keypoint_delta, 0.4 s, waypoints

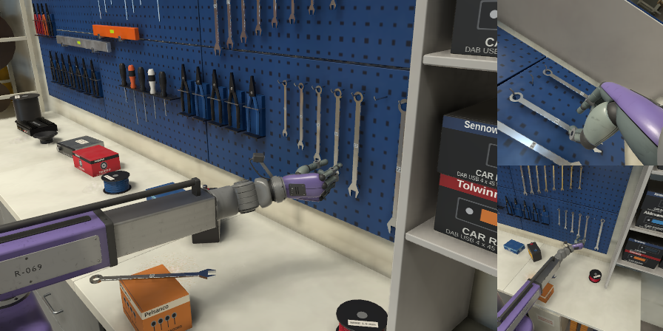R 191 409 1071, 70 -19 69, 70 -1 -71, 12, tips 15 26 122, 15 69 123, 6 36 87, -9 31 79, -18 32 70. Camera 1646, -1 35 94, 100 3 0

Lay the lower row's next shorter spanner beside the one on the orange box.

R562500560512488488513488477t500500500i500501500m500500500r500500499l500500500
